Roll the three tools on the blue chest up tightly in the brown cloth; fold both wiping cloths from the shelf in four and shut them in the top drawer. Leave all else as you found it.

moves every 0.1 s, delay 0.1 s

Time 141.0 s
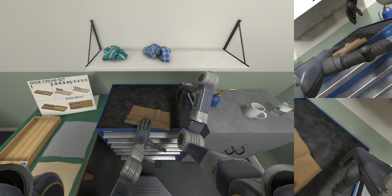C546 R556623364486597483480514597063t515482621i521560625m504560625r486607622l472603603e550617292 L503651314518587546485548414096t622497532i526360601m504347602r483355598l460377585e459620196 E500546

L499508499i500498497
L499508498
L500507499
L500504499i501498497
hold
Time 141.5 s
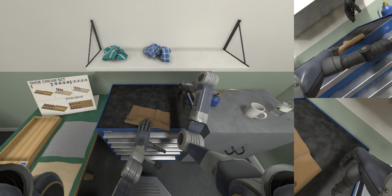C546 R556623364486597483480514597063t515482621i521560625m504560625r486607622l472603603e550617292 L503656314518587546485548414096t622497532i526361602m504347602r483355598l460377585e461620196 E500546

hold
Li500497497
L499500499
L500501500
L500502501i500498497
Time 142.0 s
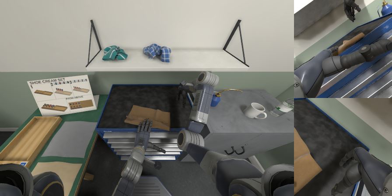C546 R556623364486597483480514597063t515482621i521560625m504560625r486607622l472603603e550617292 L503656314518587546485548414096t622497532i526359600m504347602r483355598l460377585e461620196 E500546

L500502501i500498497
L500502500
Li500498497
hold
hold
